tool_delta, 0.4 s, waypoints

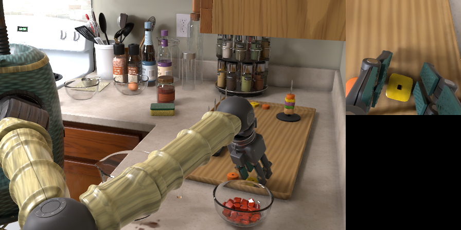R 222 539 980, 34 87 37, 74 0 -68, 43. Base. Camera 1490, 0 36 93, 100 0 0

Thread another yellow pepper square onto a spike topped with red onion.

R500500499500500501487 B500500500
